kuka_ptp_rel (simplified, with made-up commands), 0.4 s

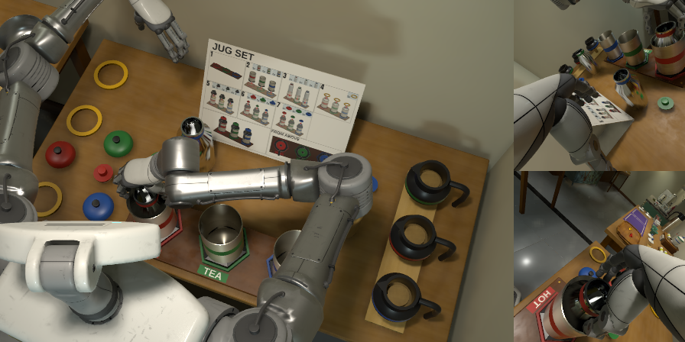R joints 72 19 -91 118 56 -45 15, 360 186 217, 0 0 -100, -26 97 0, 76, tips 11 5 134, 25 97 136, 7 97 136, -11 97 132. L joints 60 45 -35 59 100 -100 -83, 706 326 308, -1 0 -100, 27 96 0, 104, tips 8 16 130, 25 -119 132, 7 -119 132, -11 -119 128. Torso joints 857. Base. Camera -18 -285 1528, 38 18 -91, 42 -91 0

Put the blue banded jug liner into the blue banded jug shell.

R: PTP_REL {A1 -0.12, A2 0.22, A3 -0.08, A4 0.12, A5 -0.08, A6 0.07, A7 -0.10}
